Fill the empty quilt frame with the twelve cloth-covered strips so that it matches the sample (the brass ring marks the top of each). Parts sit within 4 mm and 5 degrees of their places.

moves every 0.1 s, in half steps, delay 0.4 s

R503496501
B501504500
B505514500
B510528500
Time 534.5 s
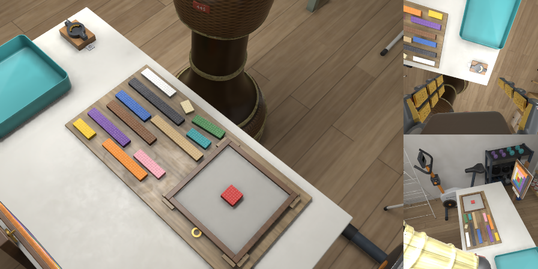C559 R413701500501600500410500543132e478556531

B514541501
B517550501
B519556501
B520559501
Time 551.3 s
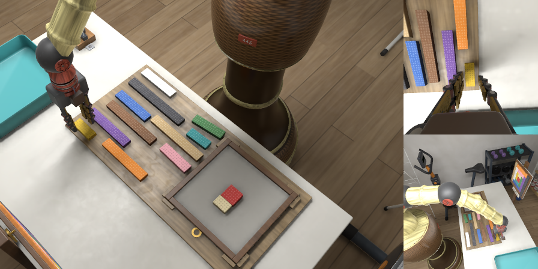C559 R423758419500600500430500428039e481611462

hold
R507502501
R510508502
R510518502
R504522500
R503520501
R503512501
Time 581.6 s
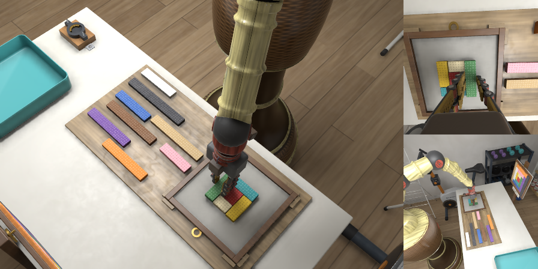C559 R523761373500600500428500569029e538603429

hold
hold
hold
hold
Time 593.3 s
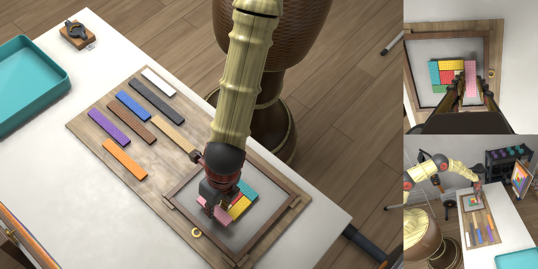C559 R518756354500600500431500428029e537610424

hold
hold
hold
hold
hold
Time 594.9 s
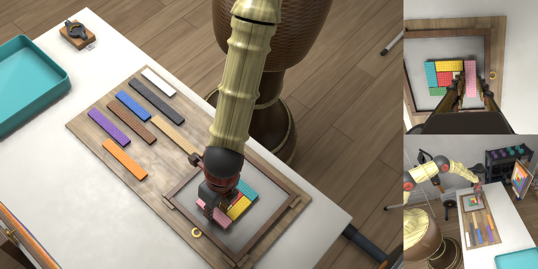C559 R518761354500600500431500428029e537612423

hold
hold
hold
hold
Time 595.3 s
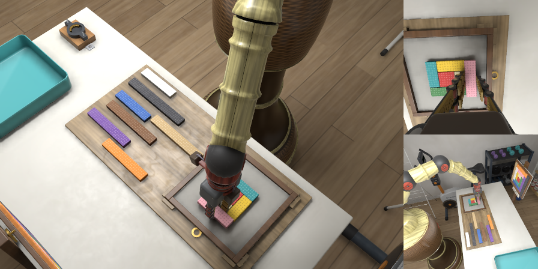C559 R518761355499600500430500428029e537612423

hold
hold
hold
R499488503
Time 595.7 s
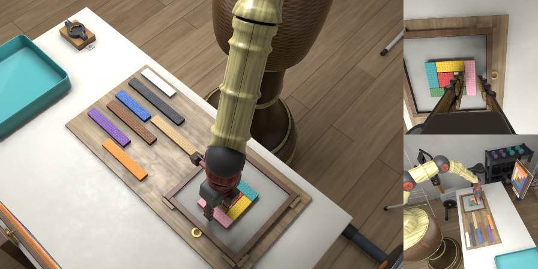C559 R518761355499600500430500428039e537613423

R499476507
R494464520
R485460541
R473464569
R462474593
R457482606
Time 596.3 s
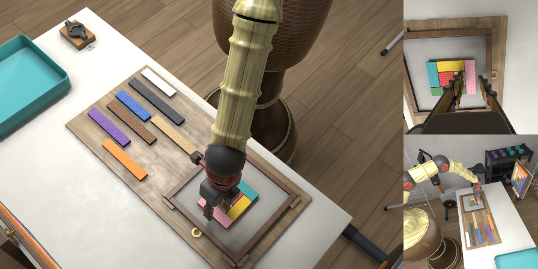C559 R518758355499600500430499428039e537609425

R458486608502500499500
R458492608
R458494608
R458496608
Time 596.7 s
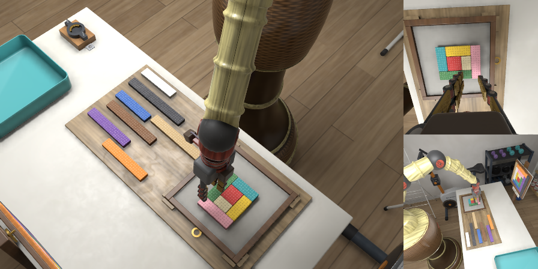C559 R512752371499600499430499428039e532597434

R456496609
R457496611
R457496611
R458498608
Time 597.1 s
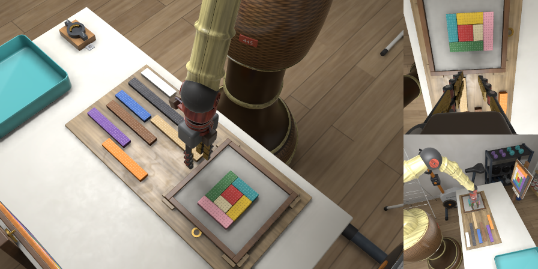C559 R504751393500600499430500428039e525590443

R458500608
R456502609
R457504611
R457506606
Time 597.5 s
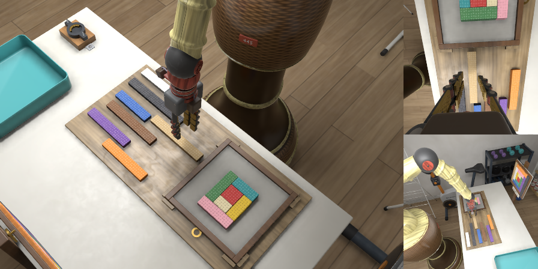C559 R496751413500600499430500428039e519586452

R460508603
R464510592
R472514580
R477516562
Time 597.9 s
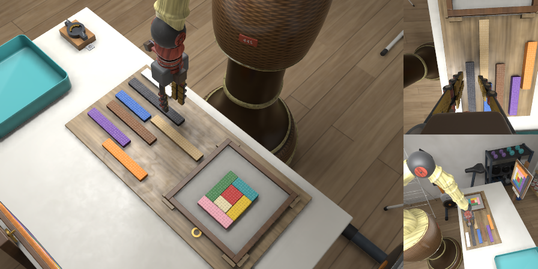C559 R486752438500600499430500428039e508583466

R482514547
R490512531
R495508518
R500502509
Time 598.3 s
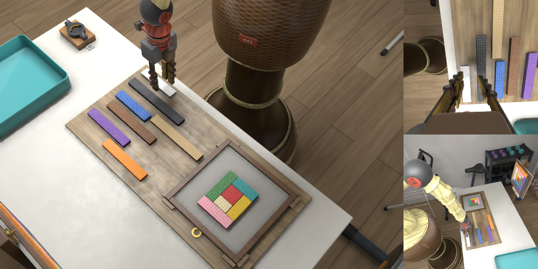C559 R479755457501600499430500428039e500585475

hold
hold
hold
hold
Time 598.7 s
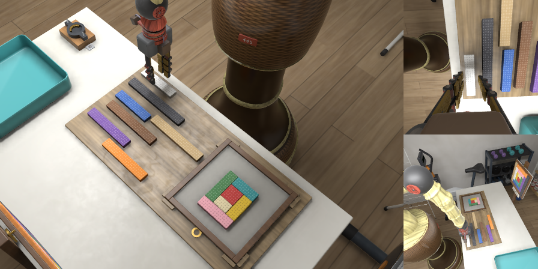C559 R476757462500600500430500428039e498587477

hold
R504498498
hold
hold
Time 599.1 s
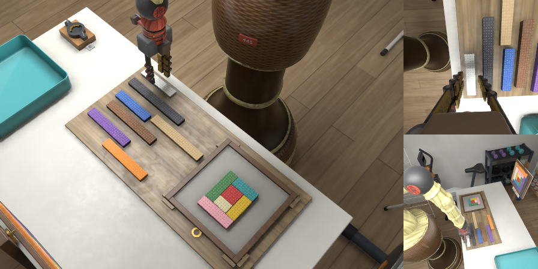C559 R476757462500600500430500428039e498587477

hold
hold
hold
hold
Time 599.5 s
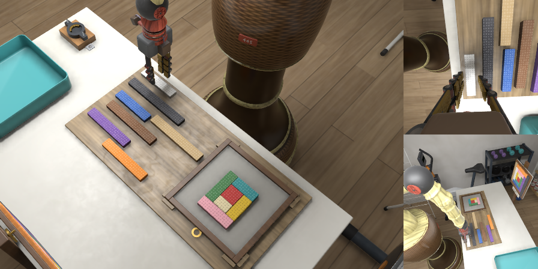C559 R476758462500600500430500428039e498587477

R503502503
R503510503
R503520503
R501526502500498500500
R503522501
R503512501
R503504501
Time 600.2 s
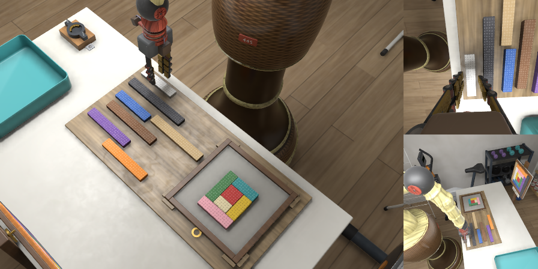C559 R477759462500600500430500428039e497589476

hold
hold
R503496501500500500484
hold
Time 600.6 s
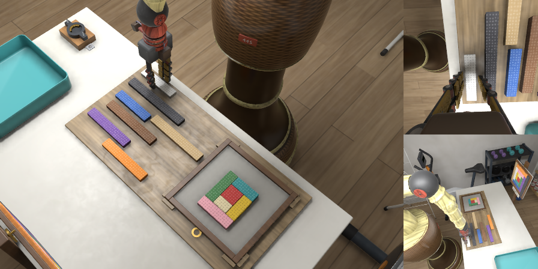C559 R477764462500600500431501428039e495592475

hold
hold
hold
hold
hold
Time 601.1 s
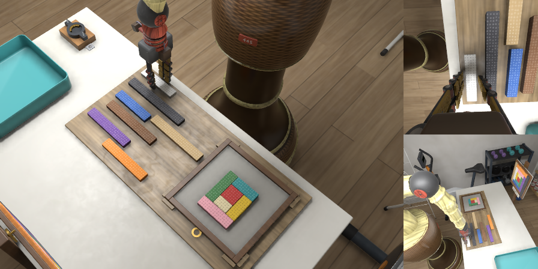C559 R477764462500600500431500428039e495592475

hold
R501496502500500500492
hold
hold
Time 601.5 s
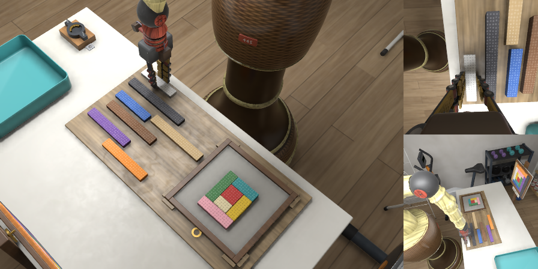C559 R477764462500600500431500428029e495592475

hold
hold
hold
R503488501
R504478498
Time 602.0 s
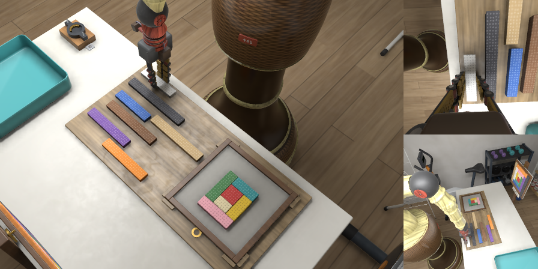C559 R477764463501600500431501428029e495592475

R505460496499504503500
R512448488500508500500
R526450460500518500500
R542462431499530498500
R553474413499536498500
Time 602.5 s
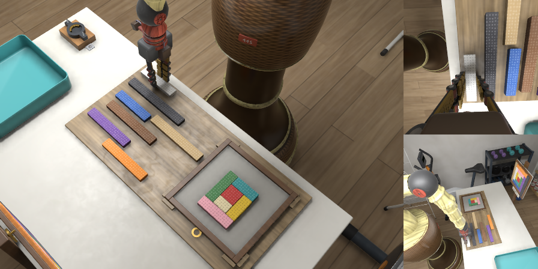C559 R477761462500600500431500428029e497589476

R555480406499538498500
R557486405499538498500
R557490407499538498500
R557492407497538499500
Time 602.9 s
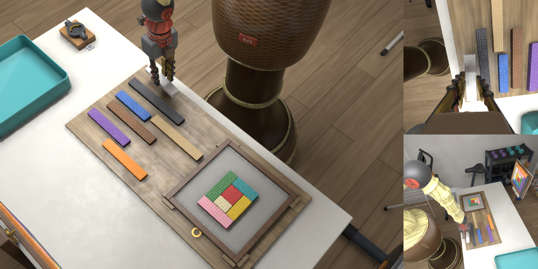C559 R483752452500600500420500440029e507582470

R557494405497538499500
R558496404497538499500
R558496402497538499500
R557496405499538498500
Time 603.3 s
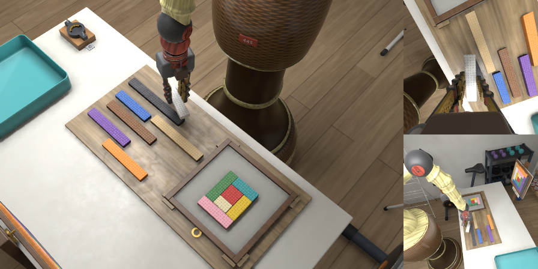C559 R494750432500600501407500464029e517582459

R555496406498538496500
R555498406497538497500
R555498406497538499500
R555500408497538499500
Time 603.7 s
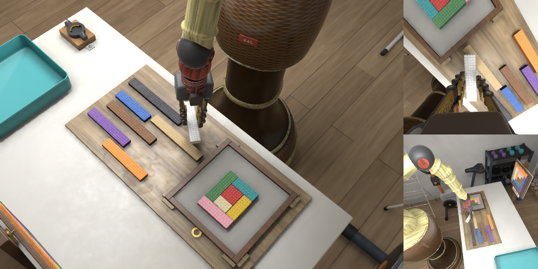C559 R506750412499600501400499491029e527585449

R555500406497538499500
R554502409499538498500
R553502407499538498500
R552504409497538499500
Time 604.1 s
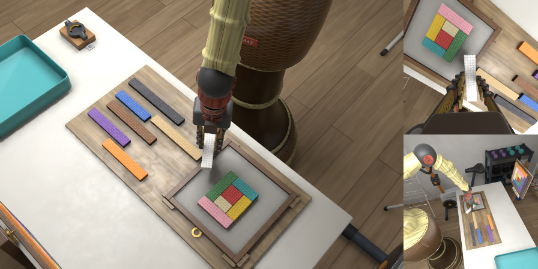C559 R517750392499600501402499519029e536589439

R550506415497536499500
R544510426497532499500
R538512437497526499500
R529512452497522499500
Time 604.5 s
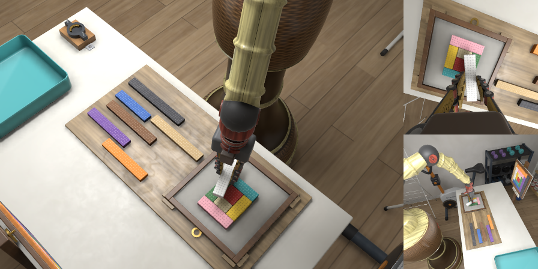C559 R529751372500600501411499545029e543597431

R521512464497516499500
R512508477497512499500
R508504488
R504498494
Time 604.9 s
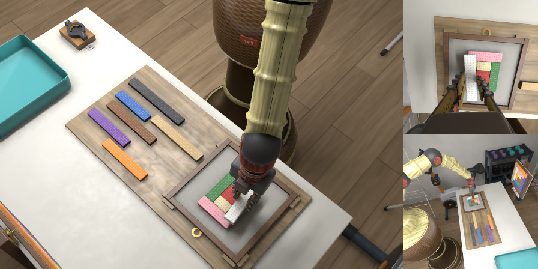C559 R538754356500600501423499563029e549605424

R501498502
hold
R499496503500502500500
R499496503
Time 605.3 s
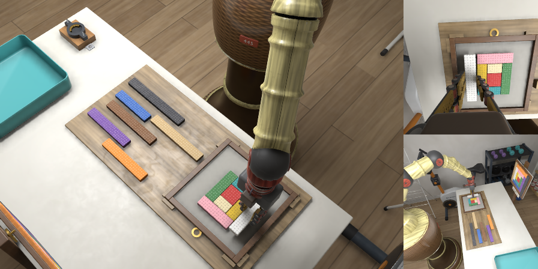C559 R540756351500600500428500569029e550609422

hold
hold
hold
R498496505
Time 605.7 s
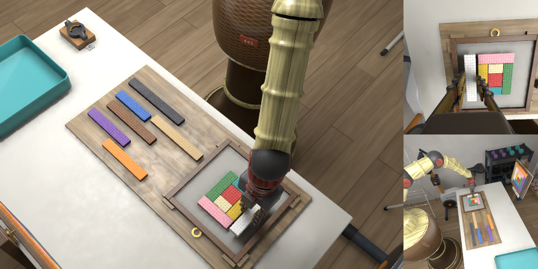C559 R540756351500600500428500570029e550609422

hold
hold
hold
hold
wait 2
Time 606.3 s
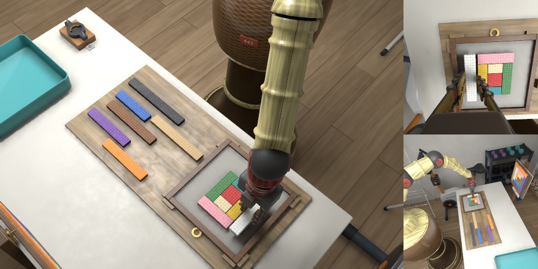C559 R540756351500600500428500569029e550609422

R499502503
R499510503
R500514504
R499514503
R495508504
R494504507
R495498509
R495498509
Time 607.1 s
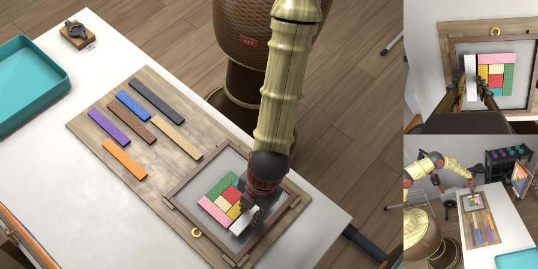C559 R540759352500600500428500569029e549611422

R495498504
R497500503500500500510
hold
hold
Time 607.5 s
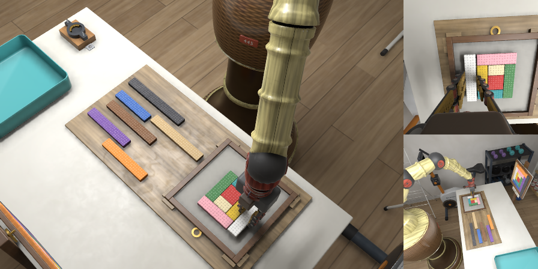C559 R539761352500600500428500569029e549611422

hold
hold
hold
hold
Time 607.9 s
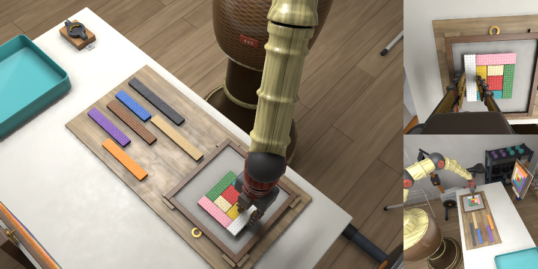C559 R539761353500600500428500569030e549612422

hold
R499486503
R498476505500498500500
R488464516500492500500
R474460531500484500500
R453464551500474500500
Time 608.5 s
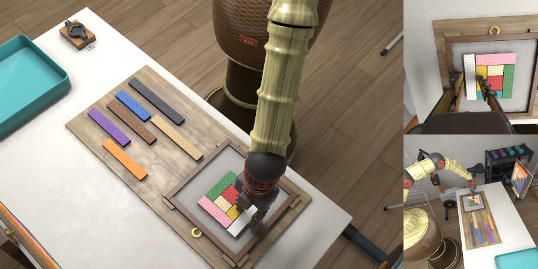C559 R539761353500600500428500569039e549611422

R438474569500466500500
R430484579500462500500
R427488582500460500500
R427490582503460501500
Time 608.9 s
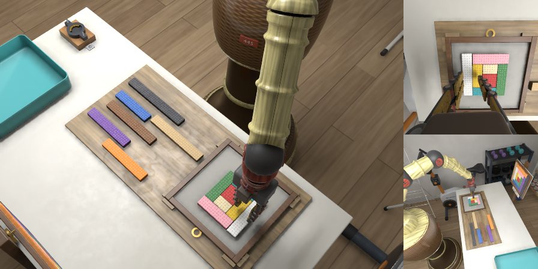C559 R535755357500600500423500563039e546603426

R427492582503460501500
R426494581501460502500
R426494581501460502500
R427494582501460502500
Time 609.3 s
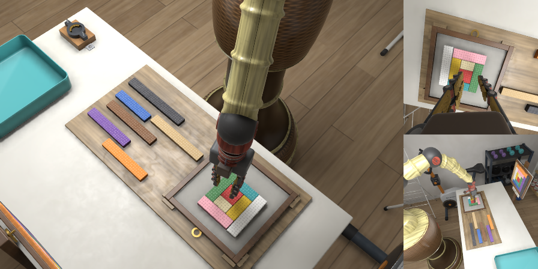C559 R521752373500600499408501539039e536596434

R427496582501460502500
R427498582501460502500
R427498582503460501500
R427500582503460501500
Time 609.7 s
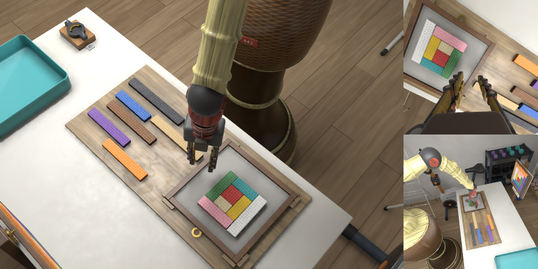C559 R506751389500600500401500511039e526591442

R426500581501460502500
R426500581501460502500
R426502581501460502500
R429506582501460502500
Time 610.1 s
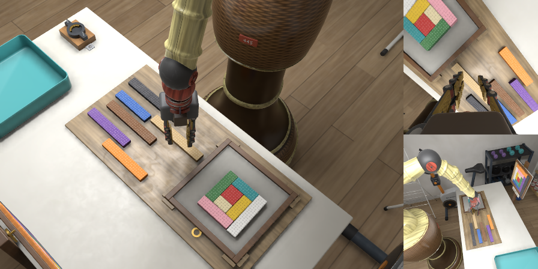C559 R490751406501600500402501482039e516589450

R432508578501462502500
R438510569501466502500
R447512558503470501500
R459514546503476501500
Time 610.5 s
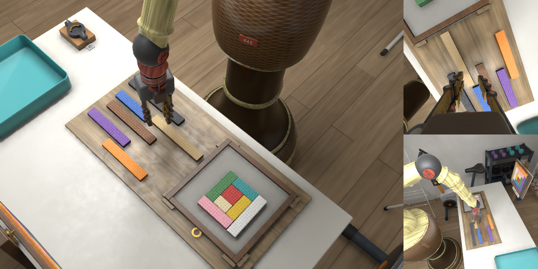C559 R475752423501600499411500454039e505589460

R470514535502482504500
R482510523502488504500
R491506515501492502500
R496500506
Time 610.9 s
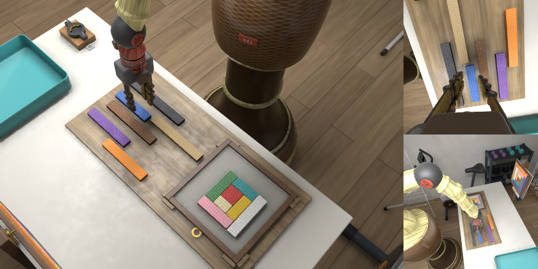C559 R463755437501600500425501434039e496591467

hold
hold
hold
hold
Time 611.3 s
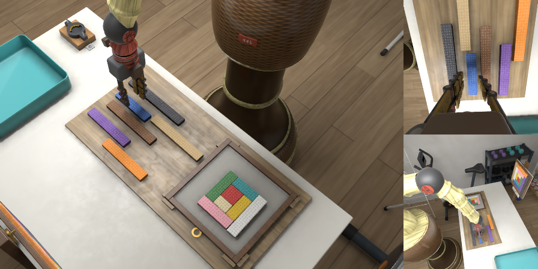C559 R459757441500600500430500428039e494593469

hold
R504496498
R505496498
hold
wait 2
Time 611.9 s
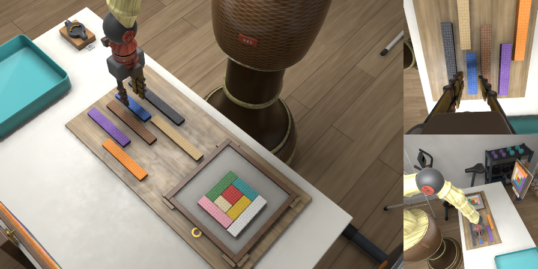C559 R458757441500600500430500428039e494593469

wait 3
R503504501
R504510500
R504520500
R503524501
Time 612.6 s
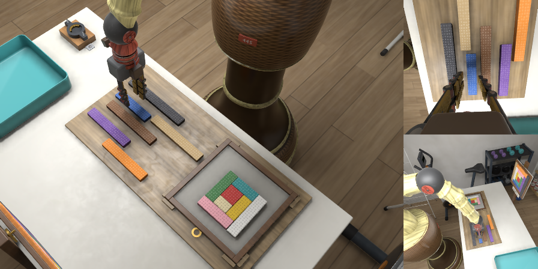C559 R459757441500600500430500428039e494593468

R503522503
R503512501
R503502503
R506498504
